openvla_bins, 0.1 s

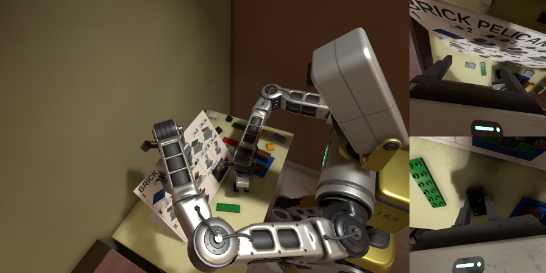R 155 213 921, 8 67 74, 9 -74 67, 31. L -84 130 722, 8 67 73, 49 -67 56, 110. Base. Camera 851, -8 -67 -73

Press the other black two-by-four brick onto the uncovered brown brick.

128 128 128 128 128 128 1 128 128 128 128 128 128 255 128 128 128
